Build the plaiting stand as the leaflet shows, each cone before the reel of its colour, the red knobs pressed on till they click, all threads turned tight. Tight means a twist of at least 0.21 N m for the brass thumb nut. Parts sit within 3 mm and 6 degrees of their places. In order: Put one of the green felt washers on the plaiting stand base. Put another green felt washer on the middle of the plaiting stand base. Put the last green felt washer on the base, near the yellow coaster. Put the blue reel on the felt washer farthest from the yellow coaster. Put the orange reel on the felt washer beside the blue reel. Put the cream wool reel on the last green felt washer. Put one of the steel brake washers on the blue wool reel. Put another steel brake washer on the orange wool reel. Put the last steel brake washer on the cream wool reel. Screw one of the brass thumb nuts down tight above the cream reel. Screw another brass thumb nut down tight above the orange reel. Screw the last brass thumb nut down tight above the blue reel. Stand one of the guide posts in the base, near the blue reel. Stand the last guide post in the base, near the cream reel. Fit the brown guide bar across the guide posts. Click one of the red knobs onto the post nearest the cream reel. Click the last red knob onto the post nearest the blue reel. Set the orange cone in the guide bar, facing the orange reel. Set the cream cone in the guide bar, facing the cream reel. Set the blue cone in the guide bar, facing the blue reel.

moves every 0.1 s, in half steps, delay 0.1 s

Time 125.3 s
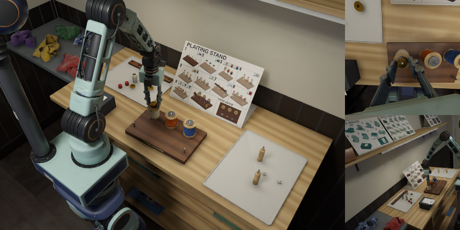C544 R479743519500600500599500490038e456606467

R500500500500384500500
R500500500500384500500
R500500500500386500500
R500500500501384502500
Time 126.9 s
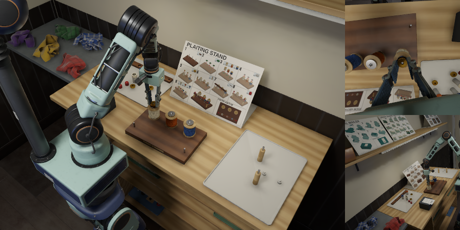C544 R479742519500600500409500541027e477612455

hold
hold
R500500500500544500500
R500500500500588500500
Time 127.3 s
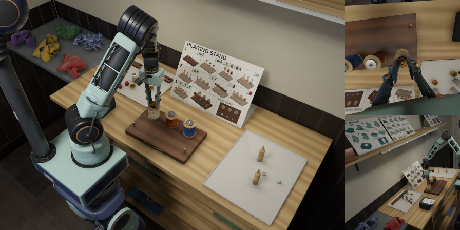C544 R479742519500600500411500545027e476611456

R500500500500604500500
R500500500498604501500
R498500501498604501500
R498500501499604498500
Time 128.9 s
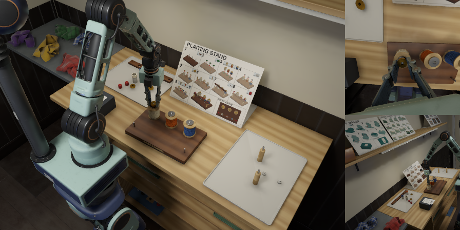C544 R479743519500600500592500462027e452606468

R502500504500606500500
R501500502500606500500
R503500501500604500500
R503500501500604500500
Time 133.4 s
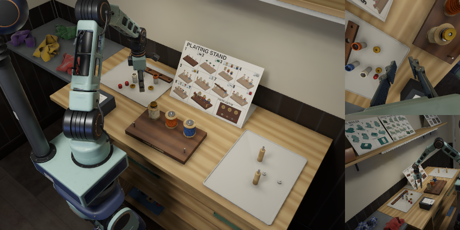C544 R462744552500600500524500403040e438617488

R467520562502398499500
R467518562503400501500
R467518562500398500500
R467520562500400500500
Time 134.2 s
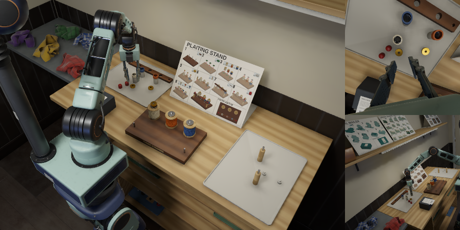C544 R448752578500600500599500514040e445636502

R491528519500470500500
R497526508503488501500
hold
R500504500
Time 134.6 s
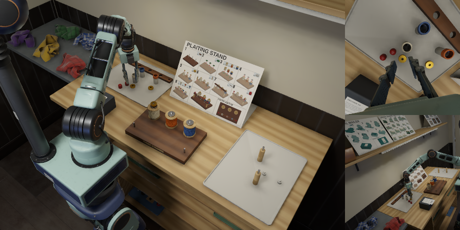C544 R446758582500600500594500534040e446643506

hold
hold
R499512498
R499526498
R500536500
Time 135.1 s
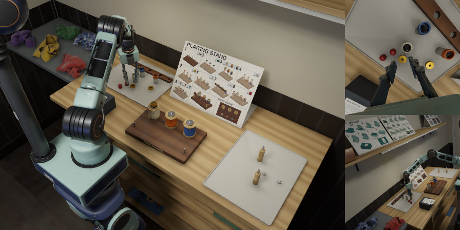C544 R446759582500600500594500533040e446643506

R501534502
R500528500
R500518500
R500508500
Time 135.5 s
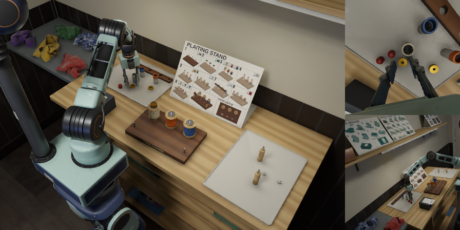C544 R446767582500600500594500533040e446648508

hold
hold
hold
R500500500499500498483
hold
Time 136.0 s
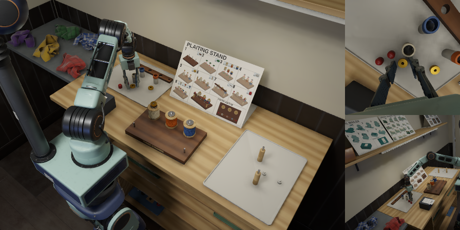C544 R446767582500600500594500533040e446648509

R500500500500500500500
hold
hold
hold
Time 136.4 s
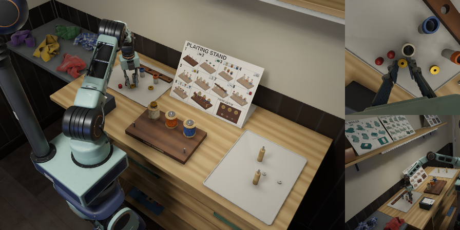C544 R446767582500600500594500533028e445648509

R500498500500500500494
R501480497
R504458494500496500500
R517436478500480500500
R531428454500462500500
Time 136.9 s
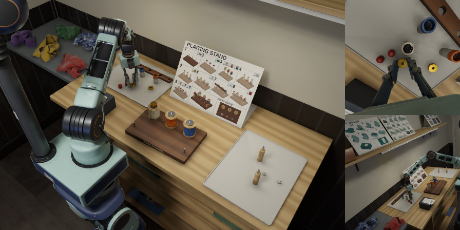C544 R446763581500600500594500534028e446645507

R548436430498444501500
R564450410498430501500
R571460401498422501500
R570462399498420501500
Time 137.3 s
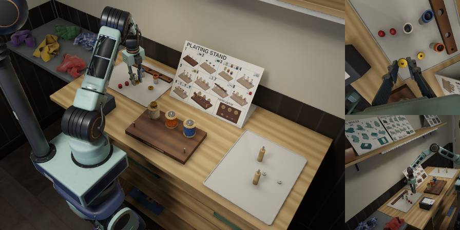C544 R458749564500600501568499573028e458625490

R570462399497418499500
R568464400497420499500
R570464399496418500500
R570464399496420502500
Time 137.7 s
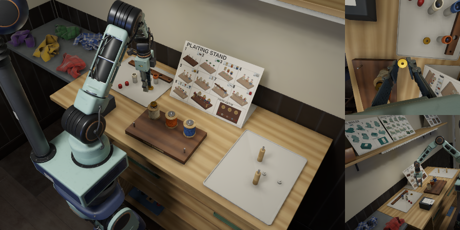C544 R472741545501600501521499598028e466616476

R571464401498420501500
R569464401498420501500
R565466407498426501500
R559470419498434501500
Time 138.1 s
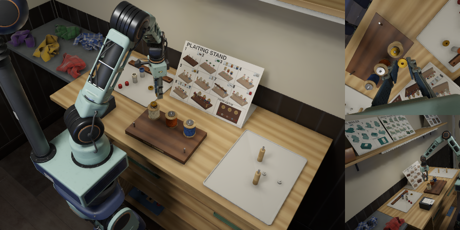C544 R487733523500600501461499592028e472609455

R549476431497444499500
R538482447497456499500
R523494467498470501500
R514500481500482500500
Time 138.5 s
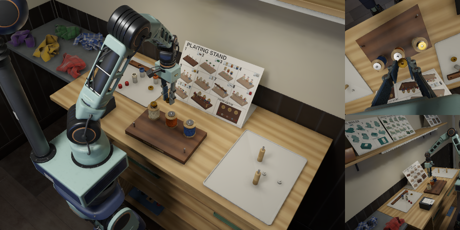C544 R498728508500600500427500568028e473605442

R505502491
hold
R500500500
hold
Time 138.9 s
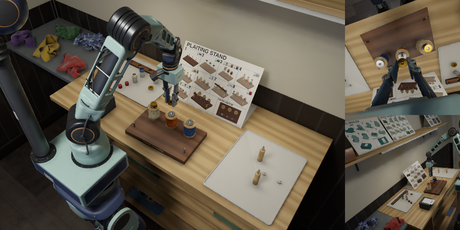C544 R500728505500600500422500562028e473605440

R500502500
R500518500
R501534502
R503542501
R502542499
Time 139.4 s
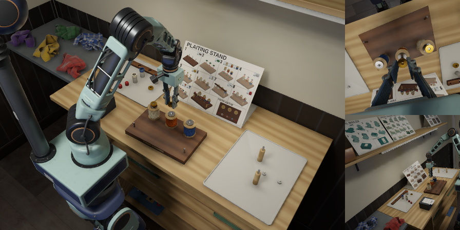C544 R500732505500600500422500562028e475607441

R500534500
R500526500
R498518501
R500512500500508500500
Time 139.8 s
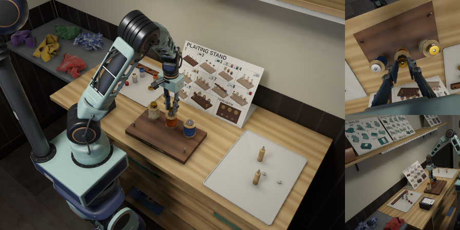C544 R500740505500600500422500562028e479610444

R502506499500546500500
R501502502502586499500
R501500502500604500500
R501500502500610500500
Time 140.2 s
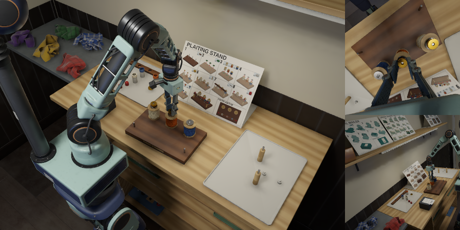C544 R500741505500600500446500584028e478610447

R501500502500608500500
R501500502500608500500
R501500502500610500500
R501500502499608498500
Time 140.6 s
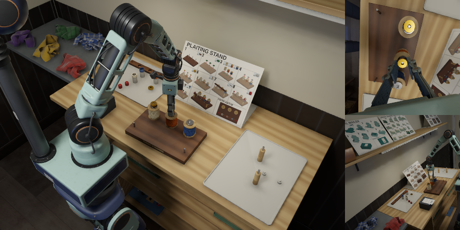C544 R500741505499600500525500597028e472608451

R501500502499608498500
R501500502500608500500
R503500501500606500500
R503500501500608500500
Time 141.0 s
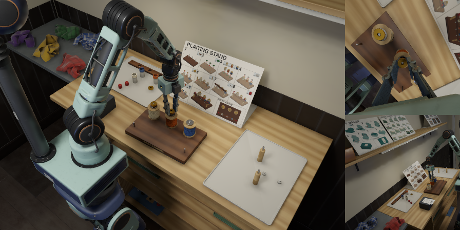C544 R500741505500600500592500540028e466606457

R503500501500610500500
R503500501500608500500
R503500501500610500500
R503500501500610500500
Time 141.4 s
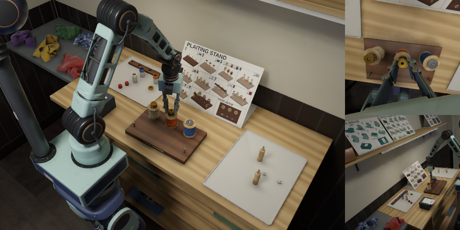C544 R500741505500600500595500470028e462606460

R503500501500608500500
R503500501500608500500
R503500501500610500500
R503500501500608500500
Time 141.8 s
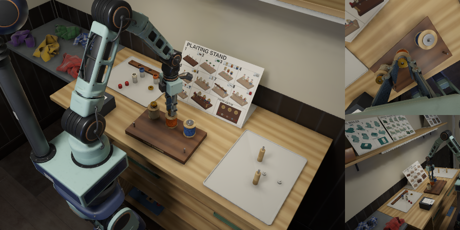C544 R500742505500600500542500409028e458606464

R503500501500608500500
R502500499500608500500
R502500499499608498500
R502500499499610498500
